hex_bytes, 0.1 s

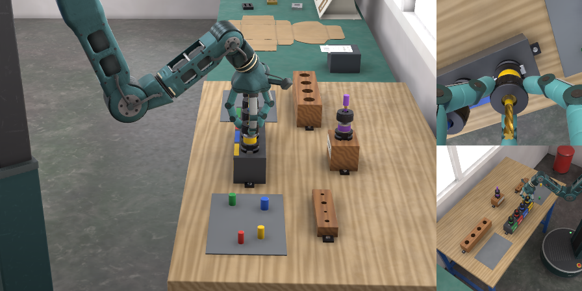R 73 709 1633, 0 100 0, -82 0 -57, 36, tips 0 -26 152, 23 13 152, -24 14 152. Base. Camera 849, 0 42 91, 100 1 0

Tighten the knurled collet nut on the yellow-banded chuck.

808807804804802672D6B8007B281885E8308287A4835827800800800
